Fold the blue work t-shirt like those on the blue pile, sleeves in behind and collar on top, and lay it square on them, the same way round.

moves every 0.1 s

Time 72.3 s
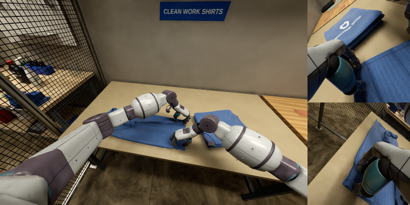C541 R542662331500600500401500515037t521529653i530586655m505587655e641603247 L553661377500600501401500515037t521471653i530414655m505414654e430605327 E510542

hold
Rt500501500i500499500m501498500 Lt500499500i501503499m500501500
R499504501t500505500i500495500m501494500 L499503501t500495500i500506499m500505500
R498503501 L498503501
R498503501t500505500i500495500m500494500 L497503501t500496500i500504500m500505500
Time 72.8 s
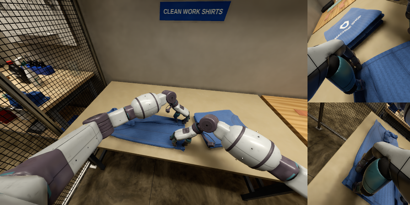C541 R541662332500600500401500515029t521533653i530583655m506582655e641603247 L552662377500600501401500515029t521468653i530418654m506418654e430605327 E510542

R498503501t500505500i500495500m500494500 L497503501t500496500i500503500m500505500
R497503501t500505500i500495500m500494500 L497503501t500496500i500503500m500505500
R497503501t500505500i500494500m500494500 L496504501t500496500i500504500m500505500
R497504500t501506500i500494500m500494500 L496504501t500495500i500504500m500505500
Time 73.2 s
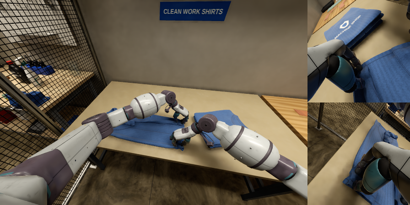C541 R540662332500600500401500515019t521537654i530577655m506575655e641604248 L551662377500600501401500515021t521464653i530421655m506424654e429605327 E510542

R497504500t501506500i500494500m500494500 L496503501t500495500i500504500m500505500
R497503501t500506500i500494500m500494500 L496504501t500495500i500505500m500505500
R498503501t500507499i500493499m500494499 L496504501t500495500i500505500m500505500
R499504501t500508499i500493499m500494499 Lt500495500i500506500m500505500
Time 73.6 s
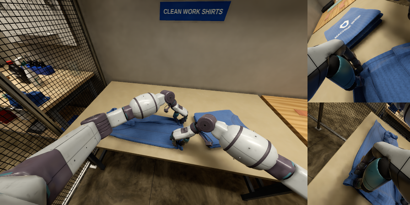C541 R539662332500600500401500515007t521542654i530570655m506568655e640604249 L550662377500600501401500515011t521459654i530425655m506430655e428605327 E510542

Rt500508499i500493499m500494499 Lt500494500i500506500m500505500
Rt501502500i500494500m500494500 Lt500494500i500507500m500505500
Rt501502499i500499499m500494499 Lt500493499i500508499m500506499
R501504500t501507498i500496499m500498499 Lt500492499i500502499m500506500
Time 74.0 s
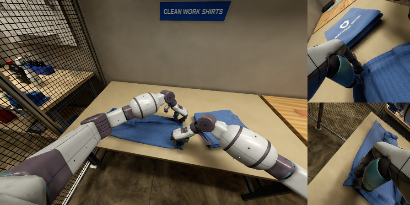C541 R539662332500600500401500515004t521541654i530568655m506564655e640604249 L550661377500600501401500515002t521455654i530430656m505436655e428605327 E510542

Rt501512497i500494498m500498498 Lt501495499i500505499m500501500
R501503500t501515496i500492497m500497498 Lt501492498i500508498m501502499
Lt501488496i499511497m501503497
hold
Lm500504498
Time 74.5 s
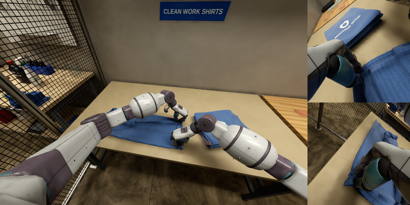C541 R539662332500600500401500515002t521543654i530567655m505565655e640604249 L550661377500600500401500515000t521454654i529432655m506436654e428605327 E510542

Rt502515496i499491497 Lt501486496i500510497
R501502500t503525492i499485494m501492496 L499503501t503476492i500516494m500507497
R501500500t504535486i498478490m501489494 L499501501t504466486i499523490m501511495
R500497500500499499500t504536485i498477490m501488494 L499498501500500500500t504464484i499524489m501511494
R500493500 L499494500499500499500i497524489m501509495
